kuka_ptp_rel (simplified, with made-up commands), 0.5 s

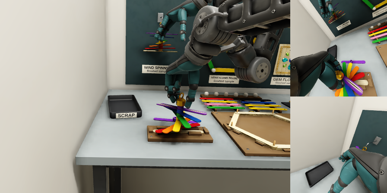R joints 11 -8 -19 136 -31 -110 53, 466 -157 268, 29 26 -92, 67 -74 0, 96, tips 15 -12 123, 21 106 124, 4 106 125, -13 107 122. L joints 75 50 -99 115 65 -40 12, 451 75 109, -1 1 -100, -49 87 1, 35, tips 15 -22 125, 24 -72 126, 6 -72 125, -10 -40 66. Torso joints 391. Camera 570 639 300, -3 -95 -31, -100 2 3

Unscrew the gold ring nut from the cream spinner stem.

R: PTP_REL {A1 0.11, A2 -0.02, A3 0.05, A4 -0.10, A5 0.03, A6 0.03, A7 -0.02}
L: PTP_REL {A1 1.07, A2 -6.55, A3 1.50, A4 -14.44, A5 39.53, A6 -12.00, A7 -63.20}
